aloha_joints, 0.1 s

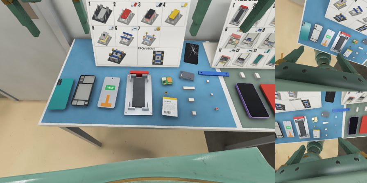R joints 125 51 -87 116 -111 130 -158, 394 -219 1151, 0 0 -100, 0 -100 0, 110. L joints 126 36 -96 103 153 -117 106, 452 147 1134, 0 0 -100, 0 -100 0, 110. Torso joints 305. Base. Camera 146 -7 1324, 51 -5 -86, -11 -99 0
[2.193, 0.621, -1.671, 1.790, 2.669, -2.042, 1.854, 1.00, 2.177, 0.898, -1.520, 2.033, -1.939, 2.261, -2.762, 1.00, 0.305, 0.000, 0.000, 0.000]

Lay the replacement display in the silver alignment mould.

[2.192, 0.621, -1.671, 1.792, 2.669, -2.041, 1.855, 0.78, 2.176, 0.897, -1.521, 2.031, -1.940, 2.260, -2.763, 1.00, 0.305, 0.000, 0.000, 0.000]
